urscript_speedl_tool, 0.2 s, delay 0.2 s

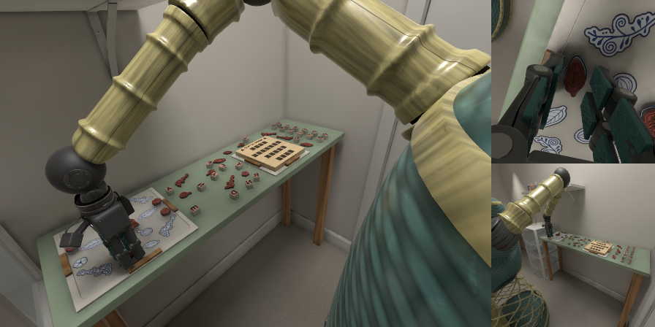R -309 418 346, 2 100 3, -80 0 60, 30. Base. Camera 453, -4 51 86, 100 8 0

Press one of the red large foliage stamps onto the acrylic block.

speedl(in_tool([-0.061, -0.003, -0.081, 0.01, 0.00, 0.17]), a=5)
rq_move(164)
set_base([0.000, 0.000, 0.00])
